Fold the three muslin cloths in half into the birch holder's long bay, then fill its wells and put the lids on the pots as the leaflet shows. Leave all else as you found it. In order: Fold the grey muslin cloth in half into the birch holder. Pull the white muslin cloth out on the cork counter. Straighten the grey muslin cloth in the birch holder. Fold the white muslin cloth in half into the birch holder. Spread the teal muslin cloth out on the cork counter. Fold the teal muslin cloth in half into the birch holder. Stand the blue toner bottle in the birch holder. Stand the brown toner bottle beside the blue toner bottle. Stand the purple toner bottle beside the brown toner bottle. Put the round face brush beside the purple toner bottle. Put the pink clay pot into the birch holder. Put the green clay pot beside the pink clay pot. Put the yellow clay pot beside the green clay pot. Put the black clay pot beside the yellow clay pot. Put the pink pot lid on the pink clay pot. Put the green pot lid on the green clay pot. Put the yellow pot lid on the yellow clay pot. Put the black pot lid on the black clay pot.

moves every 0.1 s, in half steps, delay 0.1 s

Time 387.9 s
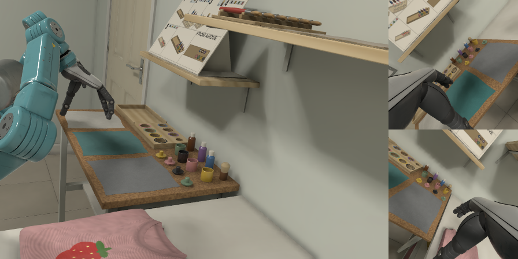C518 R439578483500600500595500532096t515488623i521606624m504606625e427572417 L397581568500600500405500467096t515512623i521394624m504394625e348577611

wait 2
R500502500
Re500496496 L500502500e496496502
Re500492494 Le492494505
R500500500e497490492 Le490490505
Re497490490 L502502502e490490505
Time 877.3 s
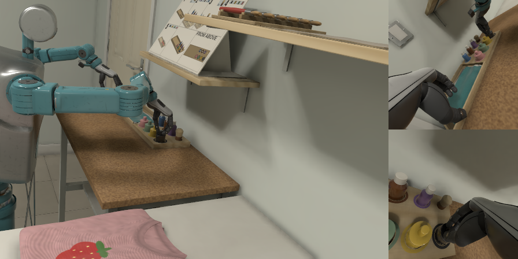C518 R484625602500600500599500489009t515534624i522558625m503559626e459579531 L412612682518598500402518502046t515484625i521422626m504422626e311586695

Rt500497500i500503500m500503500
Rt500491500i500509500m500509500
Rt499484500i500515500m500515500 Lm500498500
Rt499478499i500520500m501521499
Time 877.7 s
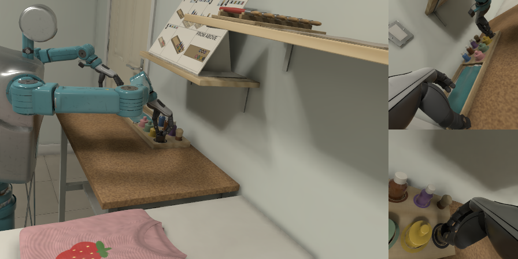C518 R484625602500600500599500489020t516529624i522563625m503565625e459579531 L412612682517598500402517502071t515497625i521410626m504410626e311586695

Rt500481500i499524499m501525498
Rt500483500i499519499m501522498
Ri500511500m500510500
Ri500503501m500501502
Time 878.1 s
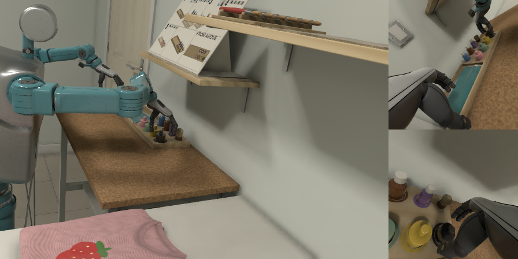C518 R484626602500600500599500489070t515506624i521590624m504593624e459579531 L412612682517598500402517502072t515497625i521410626m504409626e311586695

hold
hold
Rm500499500
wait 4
R500496500
R500488500 L498500500
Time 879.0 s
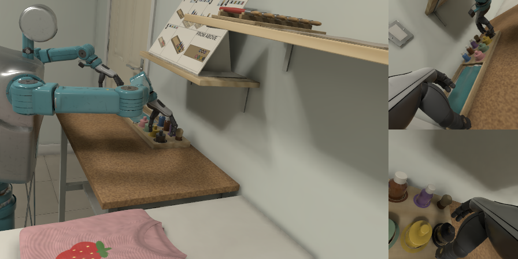C518 R484625602500600500599500489073t515503624i521591626m504591625e459579531 L412612682517598500402517502072t515497625i521410626m504409626e311586695

R498478498 L494500496
R492470495500498500500 L487498493
R481468485500494500500 L483496491
R468476472500490500500 L483496489
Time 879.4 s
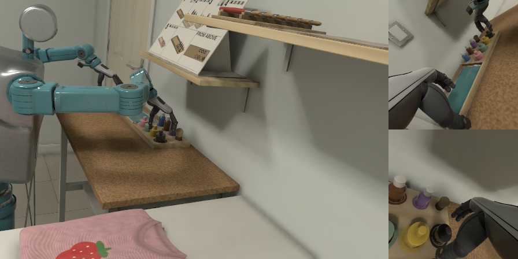C518 R484621602500600500599500490073t515503624i521591626m504591625e459577531 L411611681517598500402517502072t515497625i521410626m504409626e310586695

R457484465500486500500 L483498491
R453486461500486500500 L483498491
R451486462500484498500e501480456 L483498489
R451486462500484496500e497464456 L481498487
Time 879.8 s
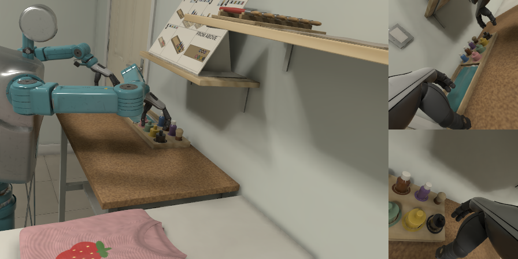C518 R474617594501600500600499500073t515503624i521591626m504591625e460574520 L407611679518598500402518502072t515497625i521410626m504409626e305584694

R451486460500484496500e497470454 L477496488
R451484460500482494500 L475496488
R453484461501482490500 L477496488
R453482461501482488500 L477496488
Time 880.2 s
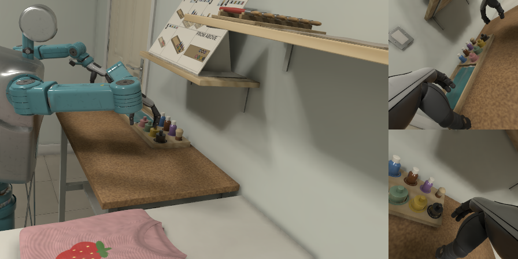C518 R464613585506600501599494513073t515503624i521591626m504591625e460570511 L402610676518598500402518502072t515497625i521410626m504409626e300583692

R453484463501482488500e489470465 L479496490
R460486469501484490500e488466469 L483498491
R468488476501488492500e490478479 L487498493
R477492482500492494500 L489498493
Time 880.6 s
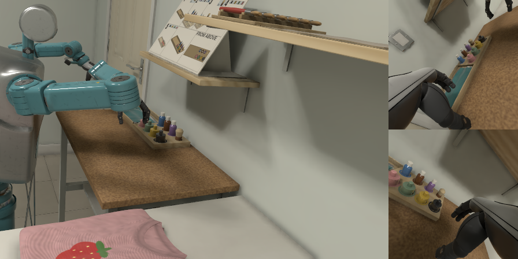C518 R456610579514599504596485524073t515503624i521591626m504591625e458566505 L398609674518598500402518502072t515497625i521410626m504409626e297581691

R487494489500494496500
R494498494
L498500500
hold
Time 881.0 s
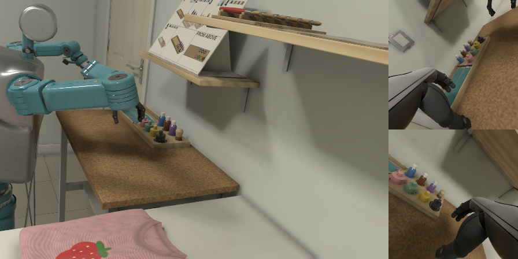C518 R453609576517598505594482528073t515503624i521591626m504591625e457565503 L397609673518598500402518502072t515497625i521410626m504409626e295580690

hold
hold
hold
hold
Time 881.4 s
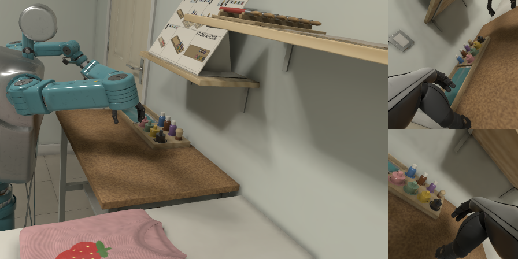C518 R453609576517598505594482528073t515503624i521591626m504591625e457565503 L396609673518598500402518502072t515497625i521410626m504409626e295580690

hold
hold
hold
hold
